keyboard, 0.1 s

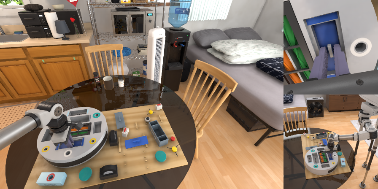R -344 575 357, 0 100 0, 20 0 -98, 13. Base. Camera 655, 0 61 79, 100 0 0

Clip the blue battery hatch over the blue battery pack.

> r10 z7
